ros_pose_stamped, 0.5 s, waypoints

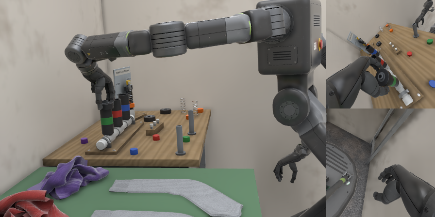R 60 -280 477, 0 0 -100, 100 0 0, 40, tips 15 20 124, 21 74 126, 4 75 125, -12 75 122, -28 77 109. L 526 406 957, 0 0 -100, -21 98 0, 52, tips 16 -11 124, 24 -79 126, 7 -78 126, -10 -43 56, -22 -42 51. Base. Camera -282 1353 1180, 51 -84 -20, -86 -51 -6
right_pose: {position: {x: 0.0595, y: -0.2804, z: 0.4771}, orientation: {x: 0.707, y: 0.707, z: 0.002, w: 0.001}}
right_gripper: {position: 0.0396}
right_thumb: {thumb_x: 0.0150, thumb_y: 0.0198, thumb_z: 0.1244}
right_index: {index_x: 0.0210, index_y: 0.0744, index_z: 0.1256}
right_middle: {middle_x: 0.0041, middle_y: 0.0745, middle_z: 0.1253}
right_ring: {ring_x: -0.0124, ring_y: 0.0749, ring_z: 0.1218}
right_little: {little_x: -0.0277, little_y: 0.0769, little_z: 0.1092}
left_pose: {position: {x: 0.5262, y: 0.4057, z: 0.9568}, orientation: {x: -0.104, y: 0.995, z: -0.002, w: 0.002}}
left_gripper: {position: 0.0522}
left_thumb: {thumb_x: 0.0162, thumb_y: -0.0113, thumb_z: 0.1244}
left_index: {index_x: 0.0244, index_y: -0.0786, index_z: 0.1258}
left_middle: {middle_x: 0.0069, middle_y: -0.0784, middle_z: 0.1259}
left_ring: {ring_x: -0.0099, ring_y: -0.0427, ring_z: 0.0561}
left_little: {little_x: -0.0218, little_y: -0.0417, little_z: 0.0506}
base: {forward: 0.0000, left: 0.0000, turn_left: 0.000}

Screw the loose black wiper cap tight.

right_pose: {position: {x: 0.0592, y: -0.2802, z: 0.4771}, orientation: {x: 0.707, y: 0.707, z: 0.002, w: 0.000}}
right_gripper: {position: 0.0397}
right_thumb: {thumb_x: 0.0151, thumb_y: 0.0195, thumb_z: 0.1244}
right_index: {index_x: 0.0210, index_y: 0.0745, index_z: 0.1256}
right_ring: {ring_x: -0.0125, ring_y: 0.0747, ring_z: 0.1217}
right_little: {little_x: -0.0276, little_y: 0.0768, little_z: 0.1092}
left_pose: {position: {x: 0.5267, y: 0.4072, z: 0.9571}, orientation: {x: -0.511, y: 0.860, z: 0.000, w: 0.000}}
left_gripper: {position: 0.0595}
left_thumb: {thumb_x: 0.0152, thumb_y: -0.0097, thumb_z: 0.1244}
left_index: {index_x: 0.0233, index_y: -0.0846, index_z: 0.1258}
left_middle: {middle_x: 0.0059, middle_y: -0.0839, middle_z: 0.1259}
left_ring: {ring_x: -0.0098, ring_y: -0.0407, ring_z: 0.0644}
left_little: {little_x: -0.0211, little_y: -0.0387, little_z: 0.0573}
base: {forward: 0.0000, left: 0.0001, turn_left: 0.000}
